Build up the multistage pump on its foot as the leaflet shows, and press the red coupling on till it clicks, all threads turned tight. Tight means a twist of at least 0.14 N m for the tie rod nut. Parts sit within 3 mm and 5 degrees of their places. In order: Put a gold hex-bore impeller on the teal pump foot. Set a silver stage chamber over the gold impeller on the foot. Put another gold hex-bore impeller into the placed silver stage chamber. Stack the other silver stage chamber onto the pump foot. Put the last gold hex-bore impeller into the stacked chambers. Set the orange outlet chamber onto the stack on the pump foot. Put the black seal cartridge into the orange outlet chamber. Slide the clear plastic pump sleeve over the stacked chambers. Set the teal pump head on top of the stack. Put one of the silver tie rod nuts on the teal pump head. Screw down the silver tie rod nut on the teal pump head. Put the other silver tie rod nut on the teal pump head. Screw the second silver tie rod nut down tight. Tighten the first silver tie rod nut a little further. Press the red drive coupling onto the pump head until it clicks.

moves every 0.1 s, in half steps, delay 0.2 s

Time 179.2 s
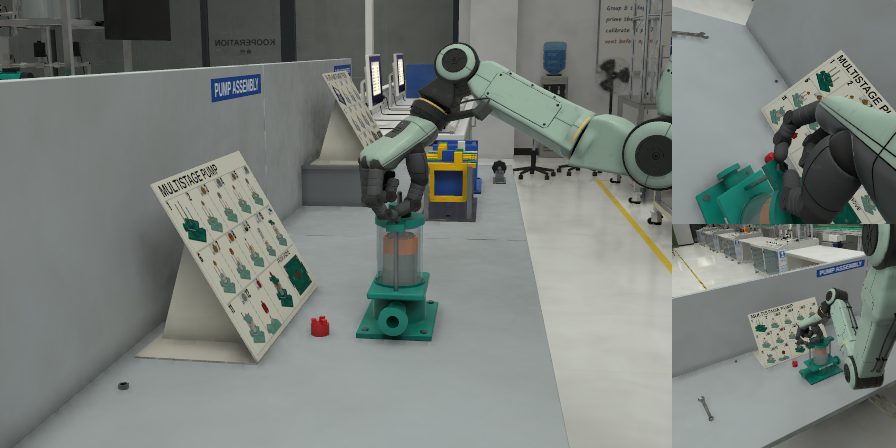C512 R522567580500600501406501466000t512545628i533565631m508554585r487550575e616538549

Rt507504498i497496497
Ri496496497
Rt507504497i496496497
Rt507504497i496496497
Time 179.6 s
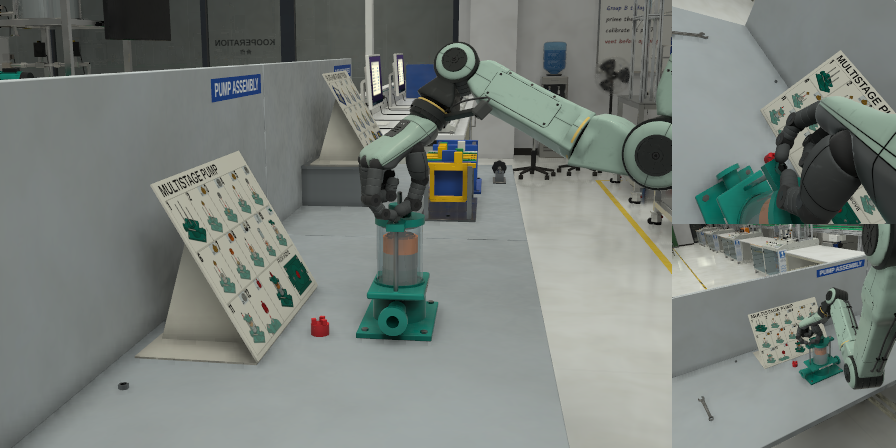C512 R522567580500600501406501466000t515544630i531566632m508554585r487550575e616538549

Ri497495497
Rt505505498i498495497
hold
Rt502498500i499502499
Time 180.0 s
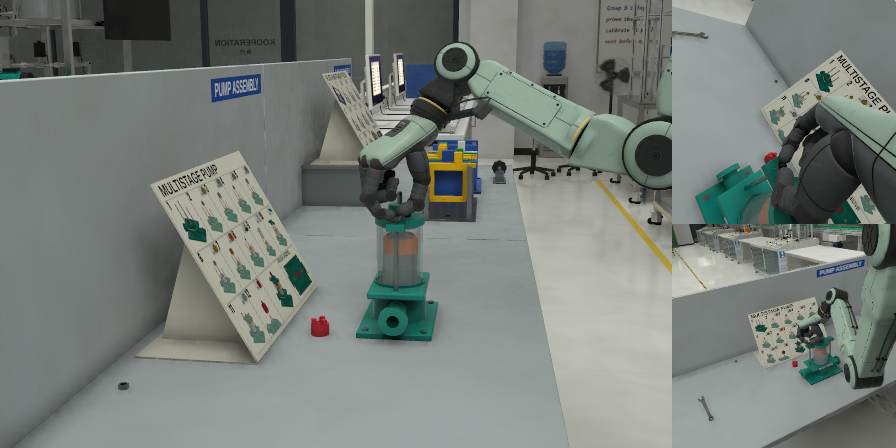C512 R522567580500600501406501466000t521542629i526568632m508554585r487550575e616538549

Rt502496499i499505499
Rt501496500i500505500
Rt496497500i503503500
Rt492500500i508499500
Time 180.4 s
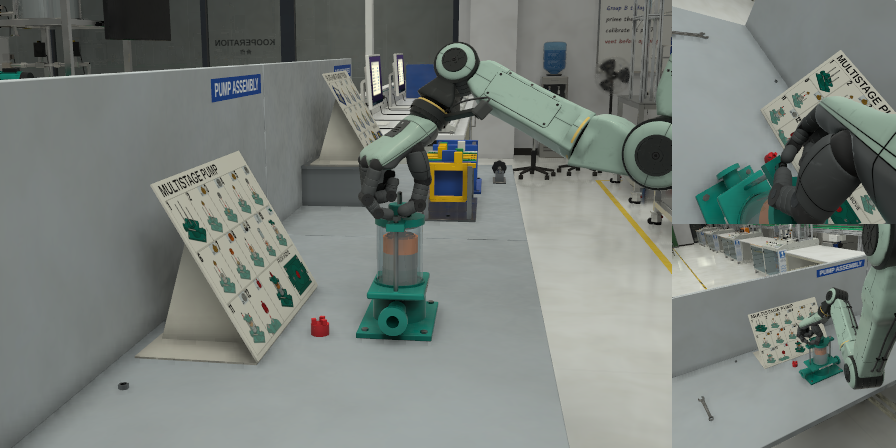C512 R522567580501600501406501466004t523540628i524571631m508554585r487550575e616538549

Rt489503500i510496500
R500500500t492505500i508495500
Rt497506500i502494500
Rt502507499i497493498
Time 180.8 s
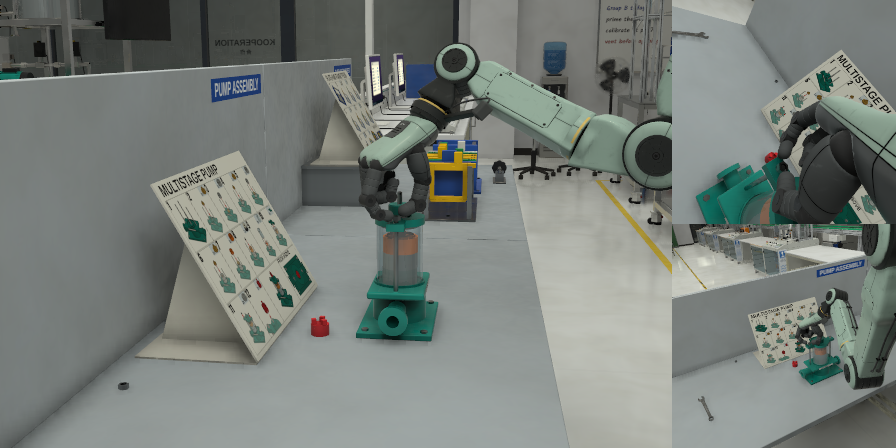C512 R522567580501600501406501466004t515539628i532571631m508554585r487550575e616538549

Rt505507499i495493498
Rt505505499
Rt506504499
Rt506504498i497496497
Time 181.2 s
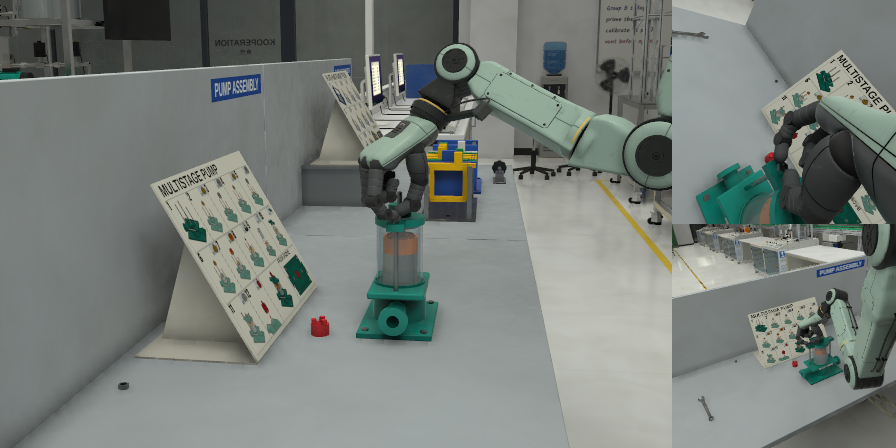C512 R522567580500600501406501466000t513545629i533565632m508554585r487550575e616538549

Rt506504497i496496497
Rt507504497i496496497
Rt507504497i496496497
Rt507505497i497495497
